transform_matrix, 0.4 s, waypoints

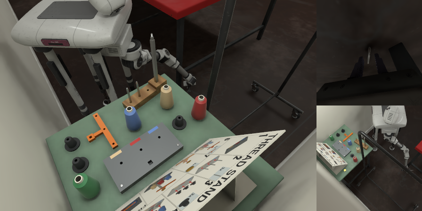R 591 430 30, -13 55 -82, -98 -22 0, 32. Base. Camera 569 -884 1379, -14 60 -79, 99 14 -7
matrix: 0.177 -0.976 -0.125 0.591 -0.803 -0.217 0.555 0.430 -0.569 0.002 -0.823 0.030; gripper: 0.032
base: 0.000 0.000 0.000

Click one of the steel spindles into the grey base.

matrix: 0.176 -0.977 -0.123 0.589 -0.804 -0.215 0.555 0.435 -0.568 0.001 -0.823 0.014
